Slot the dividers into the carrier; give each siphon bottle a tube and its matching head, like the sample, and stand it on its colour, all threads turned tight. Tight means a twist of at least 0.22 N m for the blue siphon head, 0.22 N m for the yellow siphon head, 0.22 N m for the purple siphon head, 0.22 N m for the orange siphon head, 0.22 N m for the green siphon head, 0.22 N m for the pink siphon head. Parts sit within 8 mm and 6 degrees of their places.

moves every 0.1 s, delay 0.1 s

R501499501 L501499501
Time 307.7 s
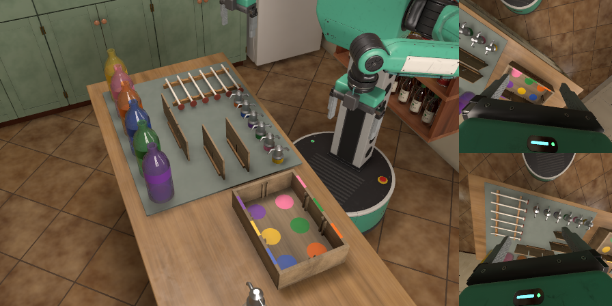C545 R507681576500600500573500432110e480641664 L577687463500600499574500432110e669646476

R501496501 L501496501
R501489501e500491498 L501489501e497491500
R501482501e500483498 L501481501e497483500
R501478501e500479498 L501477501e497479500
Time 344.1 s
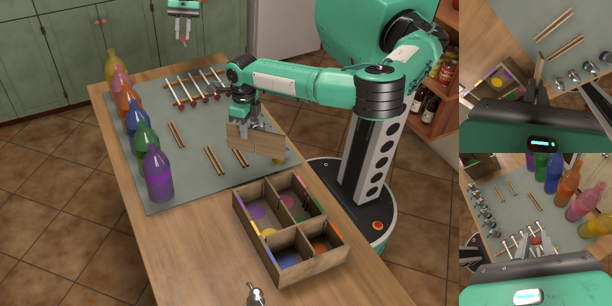C545 R455698594492574433400493503025e516656705 L511716484503599489535509593005e578637434

R447457507479511499500 L513498459496473500500
R448457507480511499500e491498492 L513498459495473500500
R455463506482509500500e490497491 L513498459495472500500
R469473504488507500500 L513499459496473501500
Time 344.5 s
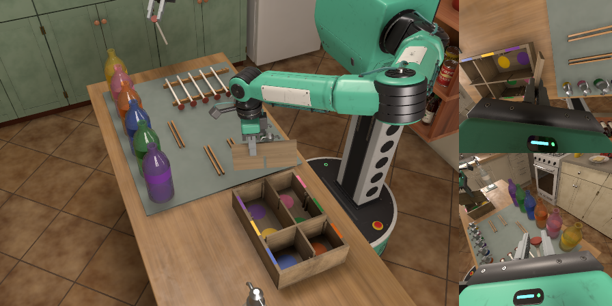C545 R432680597482551416402498520025e514657704 L515715467508599486495515599005e587636429

R483484502493504500500 L514500457496476500500
R494491500496502500500 L514499456497482500500
R499496500 L513501460498489500500
R501499500 L511505468
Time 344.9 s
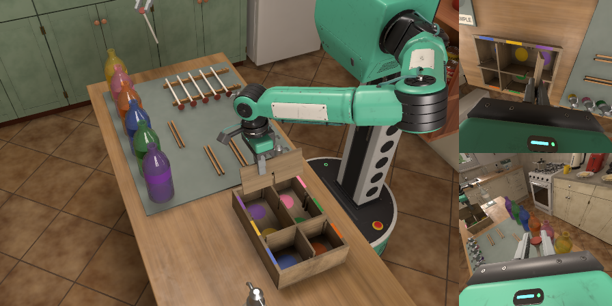C545 R425675598478542412403501525025e512657702 L520715451512598485466519592005e596637424

L507507479
L503507490
L502504498
hold
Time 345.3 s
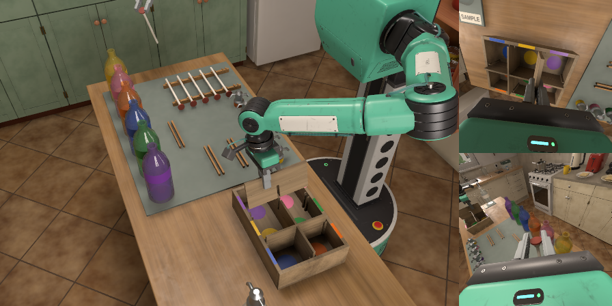C545 R424675598477542412403501525025e512657702 L522718441513598484463520591005e601639422

hold
L501499500
hold
hold
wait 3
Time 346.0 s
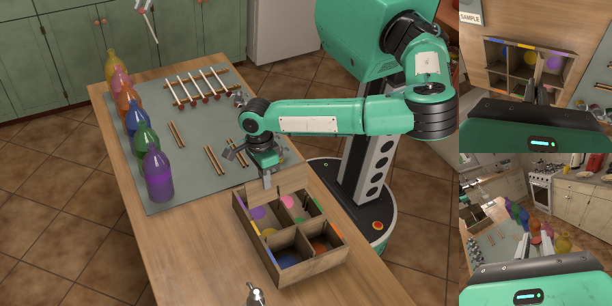C545 R424675598477542412403501525025e512657702 L522719441513598484463520591005e601640422

L502502500e497499501
L502506500e497499501
L503507501
L503507501
L502505500
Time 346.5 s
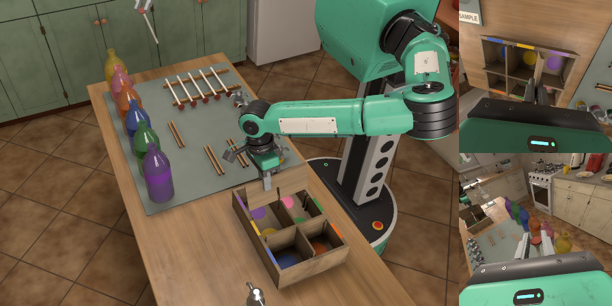C545 R424675598477542412403501525025e512656702 L523721441513598484463520591005e601639422

L501505500500500501500
L500503503
L499502505
L500503501504499502500
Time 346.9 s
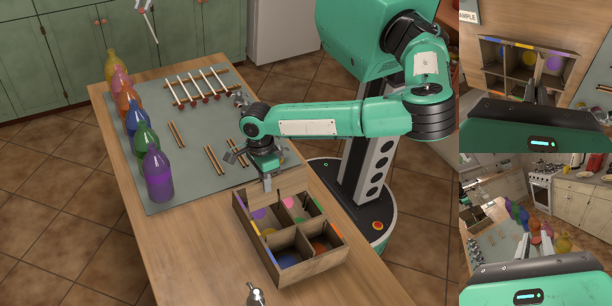C545 R425675598477542412403501525025e512656702 L523723442513598484463520591005e600640422

L502502498507499504500
L502501498506499504500
hold
L501499501501500500500
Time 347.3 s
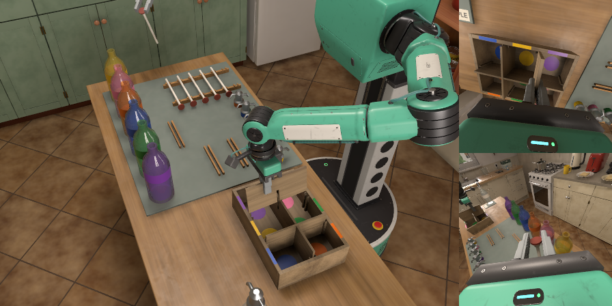C545 R424675597478542412403501525025e512656702 L523724441510599490462513592005e603642421

hold
hold
L504500497507499503500
L506502494512499505500
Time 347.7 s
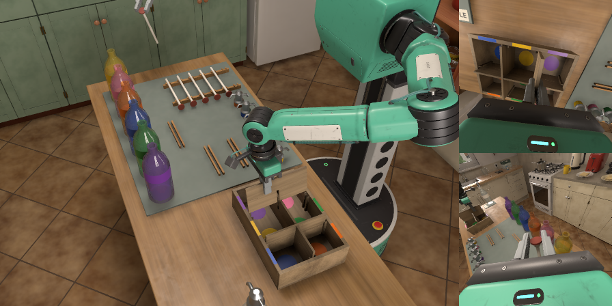C545 R424675598477542412403501525025e512656702 L523724441510599490462513592005e603642421

L507504495510499504500
L505504498
L503506501
L501509501
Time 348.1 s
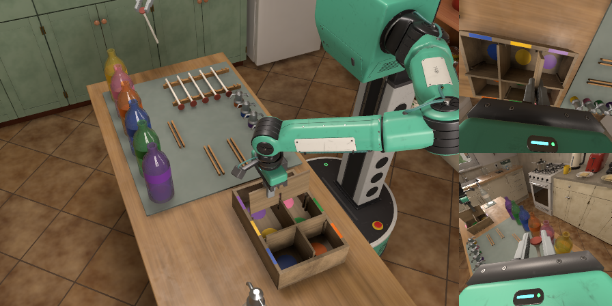C545 R425675598477542412403501525025e512656702 L525725440505600503461499592005e610646418

L500510500
L501511499499500501500
L502511500499500502500
L502511500499500502500
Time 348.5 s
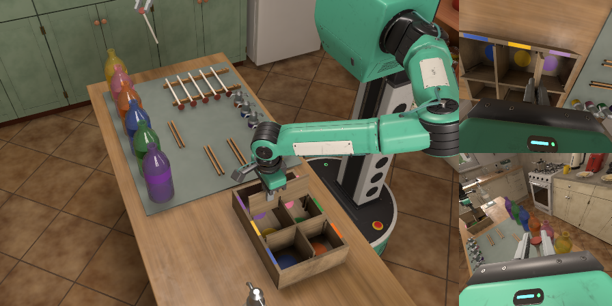C545 R424675598477542412403501525025e512656702 L525730440505600502461500592005e609647418

L501507500
L501504500500500501500
L502502501
L503502501
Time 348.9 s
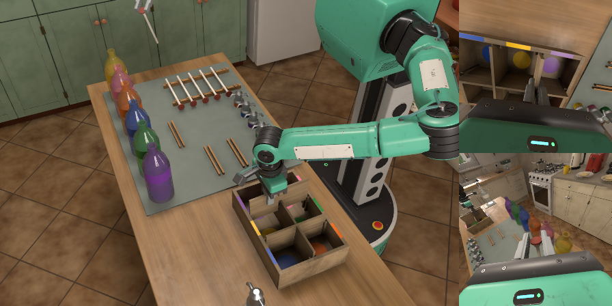C545 R424675598477542412403501525025e512656702 L525733440503600501461500592005e610649418

L505502501
L505503502
L504504501
L503502501
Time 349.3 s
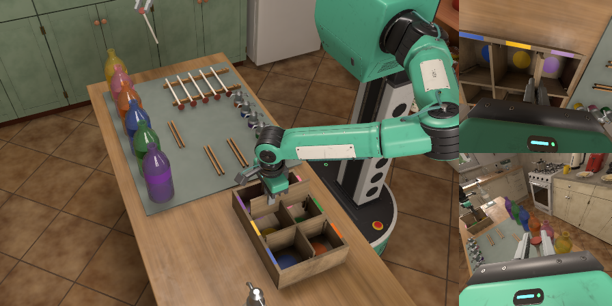C545 R424675598477542412403501525025e512656702 L525734440502600501461500592005e611649418

hold
hold
L503503500500500500500
L503506500
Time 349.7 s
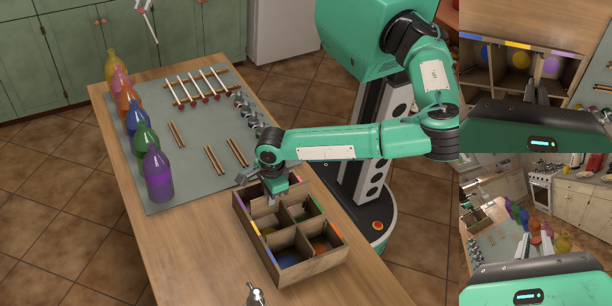C545 R424675598477542412403501525025e512656702 L525734440502600501461500592005e611649418

L502512500499500501500e495502501
L502517500499500501500e494504501
L501517500500500501500e493506501
L501515500
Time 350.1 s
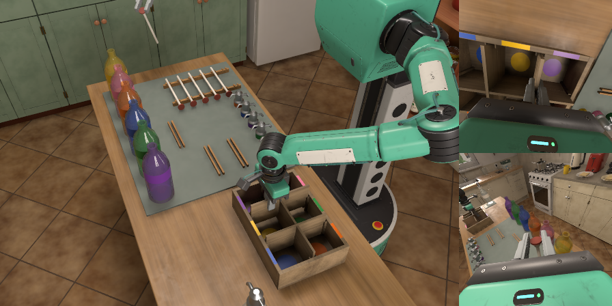C545 R424675598477542412403501525025e512657702 L526741440500600500461500592005e610651418

L501510500
L502505500
L501502500
hold
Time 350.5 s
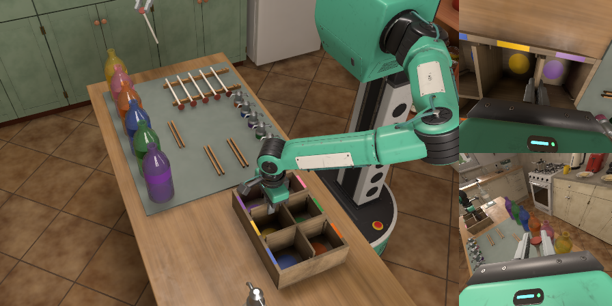C545 R424675598477542412403501525025e512657702 L526744440499600500461500592005e609652418

hold
hold
R494491496497500501500 L501501500500500500540
R486482493492500502500 L501500500500500500540
R475471487486500504500 L501500500500500500540
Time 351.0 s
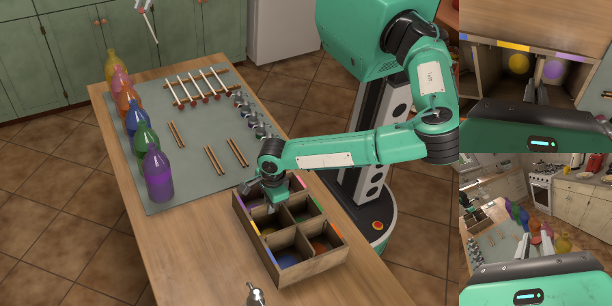C545 R424675598477542412403501525025e512657702 L526744440499600500461500592005e609652418

R466460484481501505500 L501497500500500500520
R461455482479501506500 L502491500
R460457483479501506500 L502483500
R464470485484501505500 L501472501
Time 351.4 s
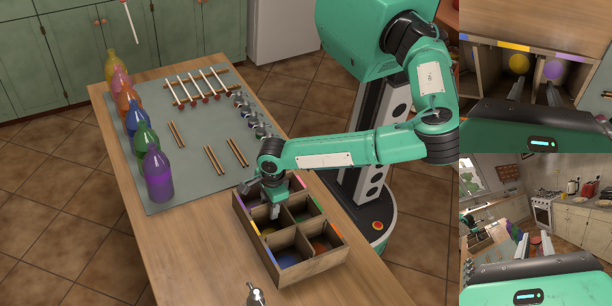C545 R410659591475517405403501525025e503659693 L526743440499600500461500592046e609652418

R470485488490501503500 L502464505
R479498491 L505467522
R486507494 L509477541e494487503
R494511498 L511490553e487491504
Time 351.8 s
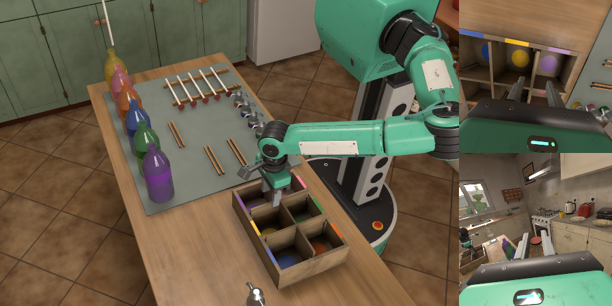C545 R396652585474500403403501526025e494663680 L526730444499600500461500592046e612647418

R499512500 L511496557e480494506
R501509500 L511500559e476495507
R501505499 L511501559e473495508
R502502499 L512504559e469497510
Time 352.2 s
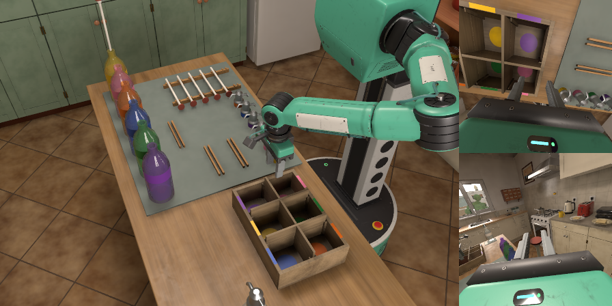C545 R394656585474500403403501526025e493665678 L531728468499600499461501592046e606644420

R502500500 L512506558e464499513
L511512555e461502515
L510516550
L508516537
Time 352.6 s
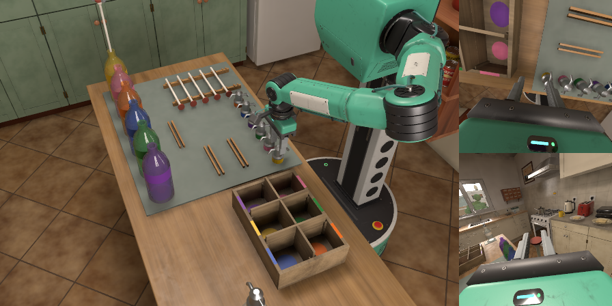C545 R394657585474500403403501526025e493665678 L535731492499600499461500592046e591643425

L506513523
L504507509
L502502502
hold
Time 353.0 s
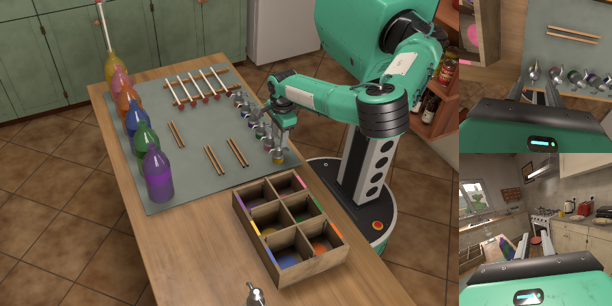C545 R394657585474500403403501526025e493665678 L537737504500600499461500592046e582646430

hold
R502507500 L501502499
R502518499 L501505499
R502533499 L502509499
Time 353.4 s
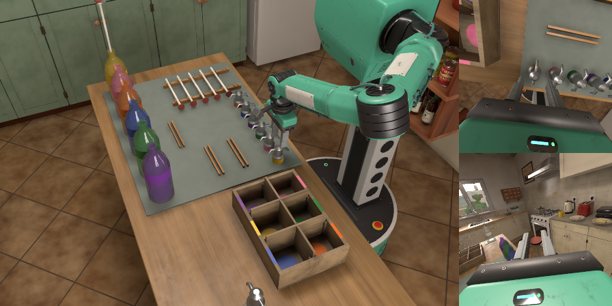C545 R394657585474500403403501526025e493666678 L537737504499600500461500592046e582646430

R502545499e499520495 L502513499
R502553500e498524493 L502517499
R501554500e499525491 L502517499501501501500
R502555500e498526489 L502517499
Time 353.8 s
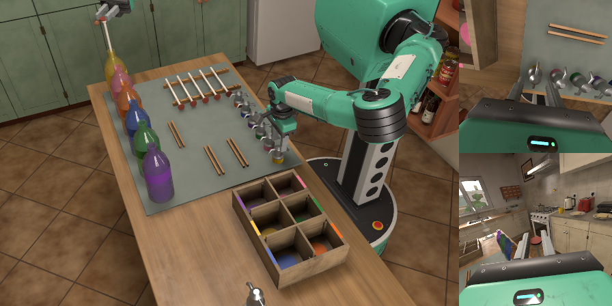C545 R394677585474500403403501526025e494674678 L537742503500600500461500592046e581649430

R503551499e498523488 L502516499
R503540499 L501514500
R501526500500500500500 L501511500
R502514499 L501507500
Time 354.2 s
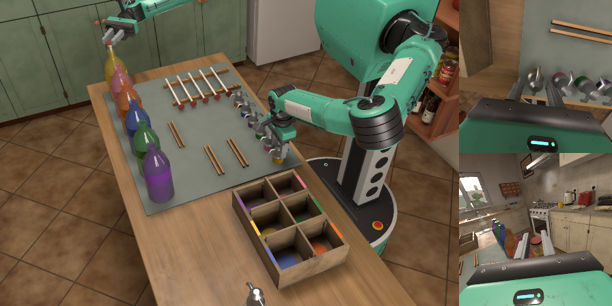C545 R394697585474500403403501526025e494683675 L538749503499600501462499592046e580654430

R502507499 L502505500
R502502500
hold
hold
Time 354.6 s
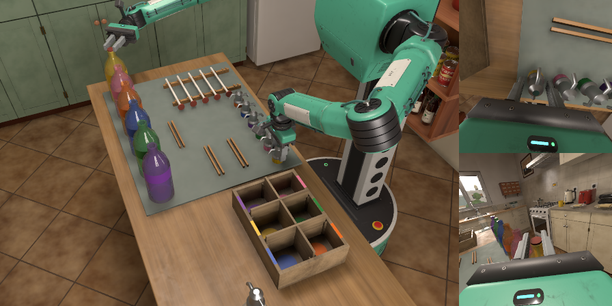C545 R394703585474500403403501526025e494686673 L538752503499600501462499592046e579656430

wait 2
R502498500
R503498500
hold
R502498500
hold
R502498499500500500540 L501499499500500500460
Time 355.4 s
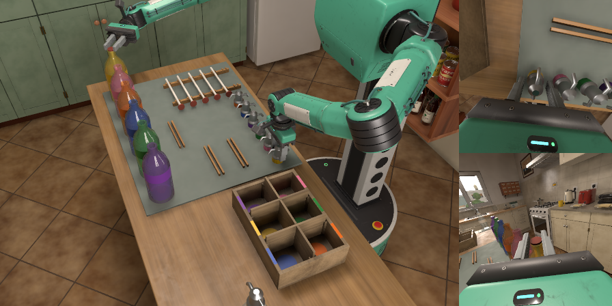C545 R394703585474500403403501526025e494686674 L538752503499600501462499592046e579656430

R502497500500500500540 L501499499500500500460
R502497500500500500540 L501500500500500500460
R502497500500500500540 L502500500500500500472
R501497499500500500527
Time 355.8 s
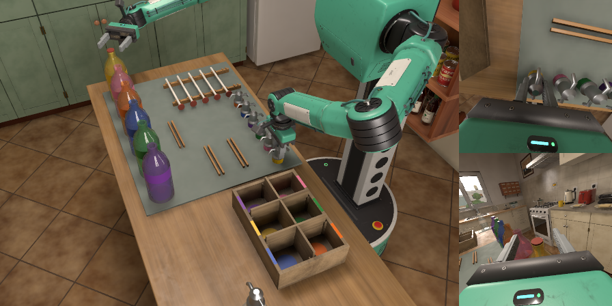C545 R394702585474500403403501526083e494685674 L538752503499600500462499592027e579655430

R501496499
R502497499 L501500500
R502501499 L501494500e500494500
R502507499 L501486500
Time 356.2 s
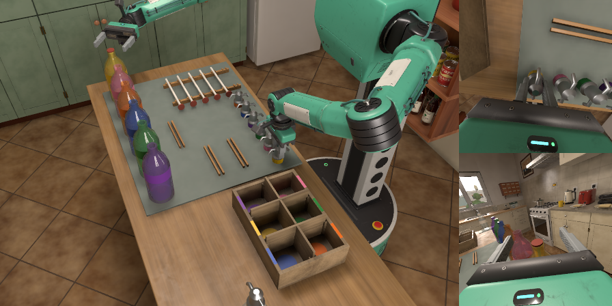C545 R394702585474500403403502526100e494685674 L538752503499600500462499592027e579655430

R502515499 L501474500
R502522499 L500463500
R502528498 L495456504499499499500e501474503
R501530497 L487455508498497499500e492472510
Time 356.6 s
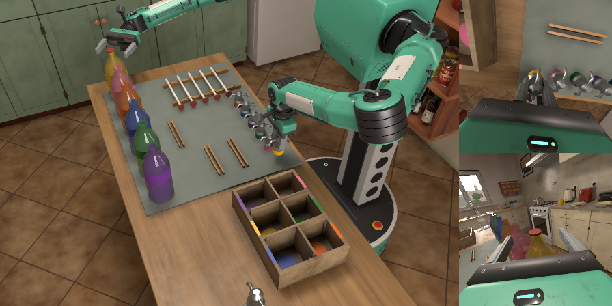C545 R394710584474500403403502526100e494688672 L537740503499600501462499592027e581649429

R500532498 L476458515497496498500e479475519
R501531498 L467463520497495498500e471479525
R501530498 L463467523496494498500
R501526498 L465470522496494498500
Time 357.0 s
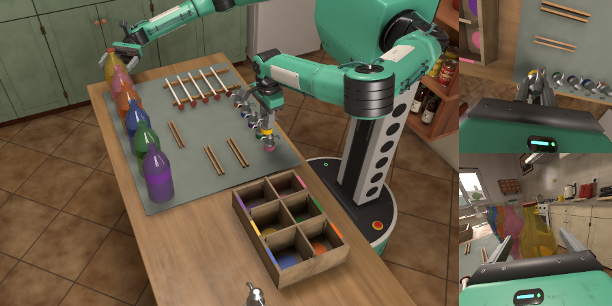C545 R394722584474500403403502526100e493695666 L528724509501600497457503590027e574638437

R502518498 L474477517497495498500
R503509499 L485485510
R503502499 L494492504500499500500
hold
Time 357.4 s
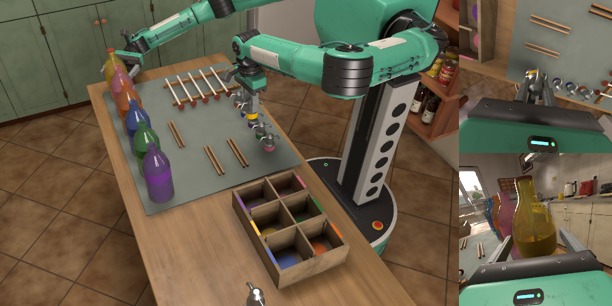C545 R393731583474500403403502526100e493699661 L515714517505600493451509587027e564633447

hold
hold
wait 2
R502498499500500500460
R502498499500500500460
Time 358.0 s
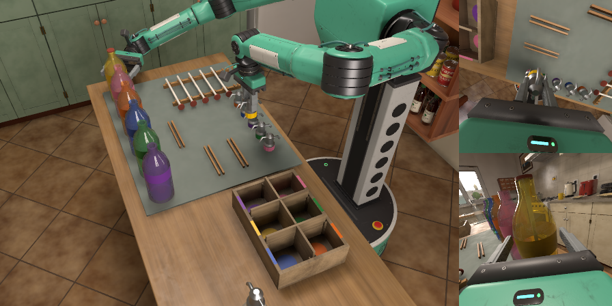C545 R394731583474500403403502526100e493700661 L515714517505600493450509586027e564633447

R502499500500500501460
R503499500500500501460
R502500500500500500490
R502500499500500500490
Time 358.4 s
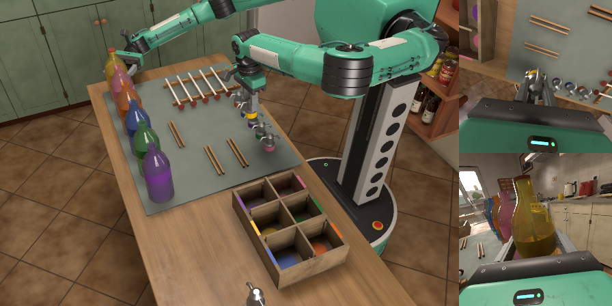C545 R393731583474499403403501526079e493700661 L515714517505600493450509586027e564633447

R503496499501500501490 L500497501499499500500
R505489500 L497494502
R512479504500499500500 L492487506499498500500
R523469510 L487479510498497499500
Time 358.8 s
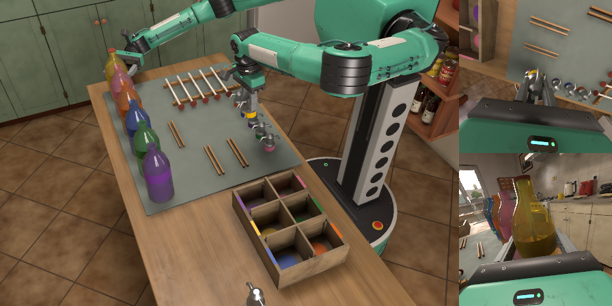C545 R394730583474500403403501526079e494699662 L514713517505600492450510586027e563632448

R538469511499499501500e517484547 L482472513497497499500
R550477507499497501500 L478469515497496499500
R556487493499493500500 L476468516497495499500
R555494473499488500500 L475468515497495499500
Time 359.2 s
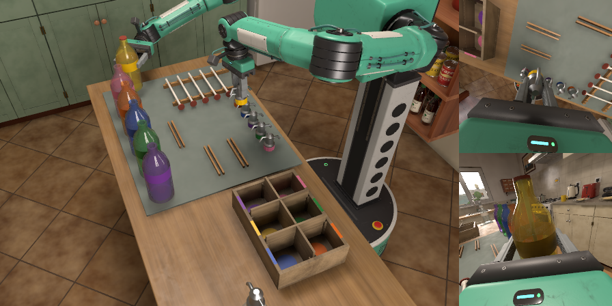C545 R408720587476500403403501524079e502693682 L506703523507599489446514583027e558628456

R554497458499484501500 L474468514498496498500
R553498452499483501500e493502489 L474468515498496498500
R553499452500483500500 L475468516497495499500
R553498453500483500500 L476466517497495499500
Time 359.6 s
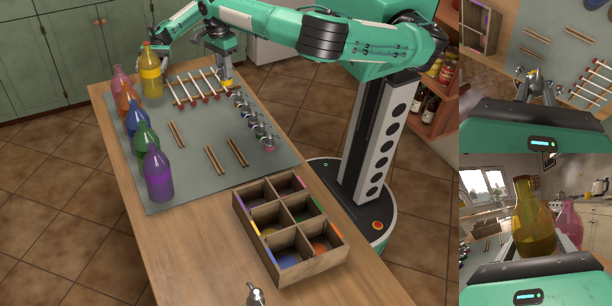C545 R430720573495500400400501505079e503693685 L495690529512598486441518579027e552623469

R553498454499483501500 L477473517497496499500
R552498454499484501500 L477487515
R552499454499484500500e487507473 L479497512499498500500
R552500454499484500500e486507469 L484500509499499500500
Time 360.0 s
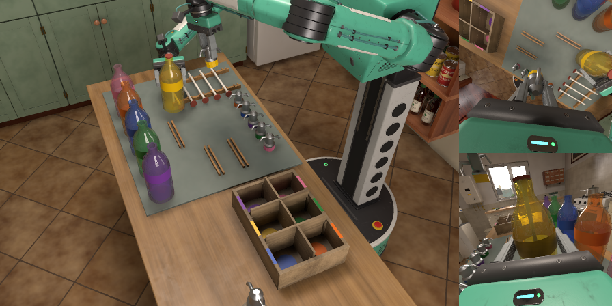C545 R452720554520500402402501480079e500695677 L484680537514597483437523574027e546621484

R550501456499484500500e486508466 L489502507
R548504459500485500500e488510464 L491506507
R538511469500488500500e492512469 L492516507
R523519482500493500500e497514477 L492527506
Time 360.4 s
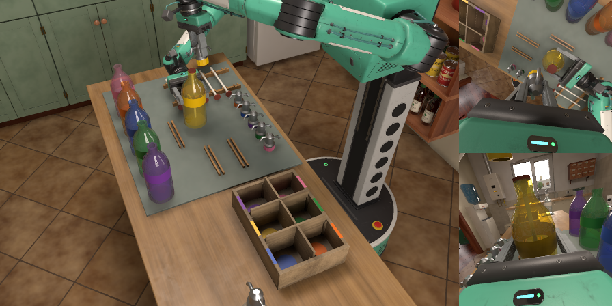C545 R473722535542499409409501458079e494698665 L477681541515597482436524573027e542624492

R509521493e501513486 L494530504
R502515499e501509491 L497521503
R502507500e500505494 L500510502
L502502500
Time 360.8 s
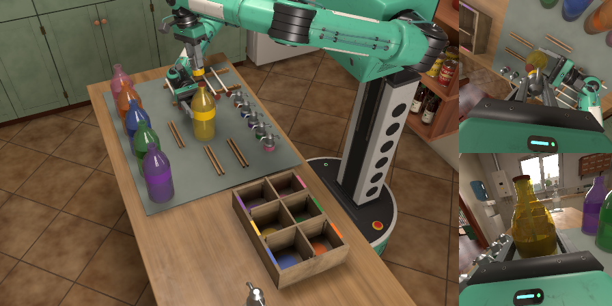C545 R479730530547499412412501453079e494703659 L474693543515597482436524573027e539630495

hold
L502499499
hold
hold
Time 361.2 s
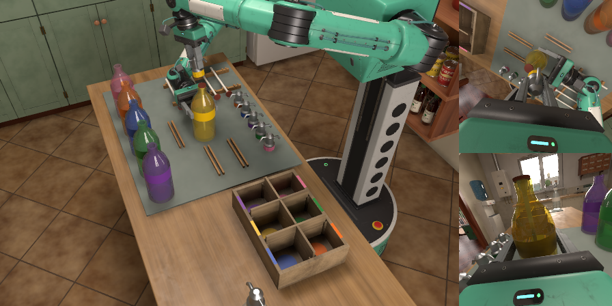C545 R479731530547499412412501453079e494703659 L474693543515597482436523573027e539631495

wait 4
L504502494
L505505489
L506509486
L506511486
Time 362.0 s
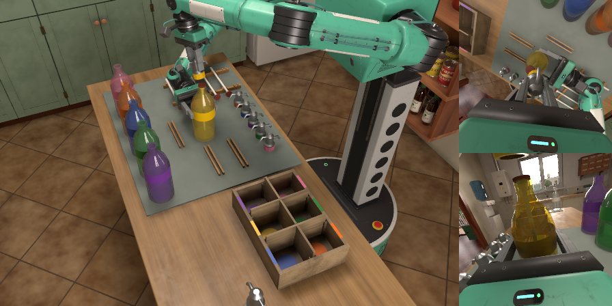C545 R479731530547499412412501453079e494703659 L474695541515597482436523573027e539631492

L505510491
L503507496
L504503497
L505503496
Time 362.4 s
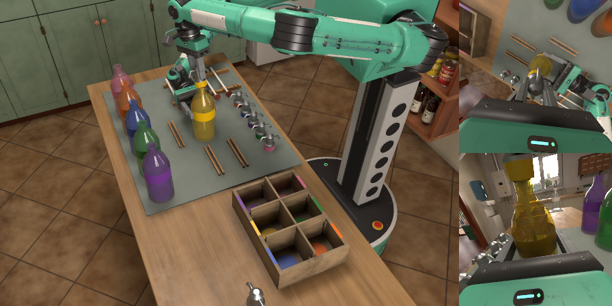C545 R479731530547499412412501453079e494703659 L476699537515597482436523573027e540632489

L505503496501500501500
L504502497503500502500
L504503498506500505500
L504504498509500507500e508501477
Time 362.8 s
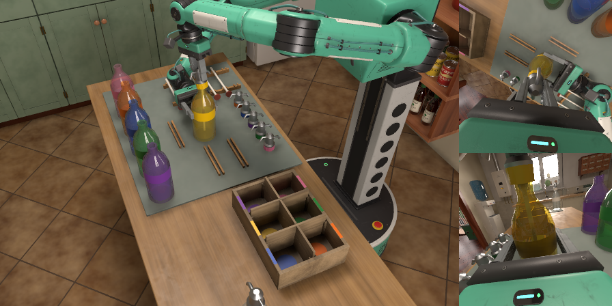C545 R479731530547499412412501453079e494703659 L477700536513598484436520574027e541632485

L504504497511505508500e510502473
L504504497510513507500
L503504499506530504500
L503503499502546501500
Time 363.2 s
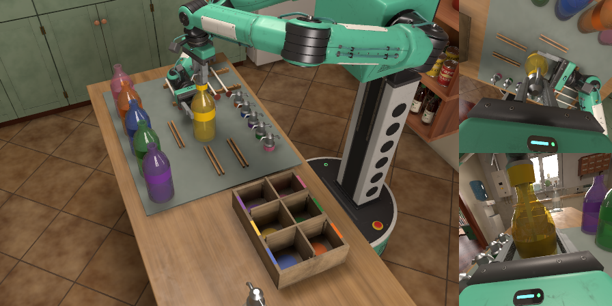C545 R479731530547499412412501453079e494703658 L477700535500600498441501581027e546632474

L501503501500554500500
L501503501500552500500
L502500501501539500500
L502498500501522500500
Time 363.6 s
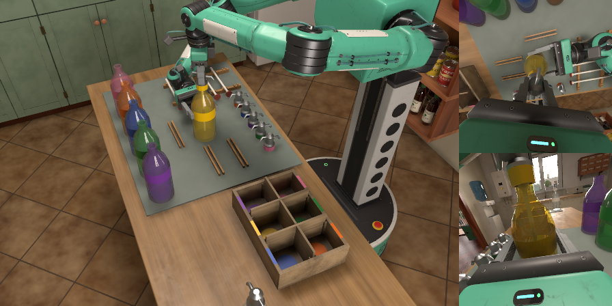C545 R479731530547499412412501453079e494703659 L477700535499600499499501600027e545636472

L502497500501510500500
hold
hold
L502496501
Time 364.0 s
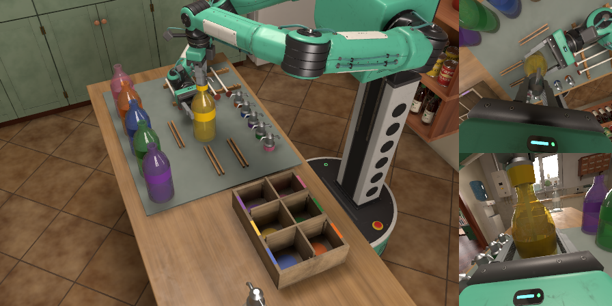C545 R479731530547499412412501453079e494703659 L477700535499600499528502596027e545637471

L502495500
L502495500
hold
hold
L502496500501501500540
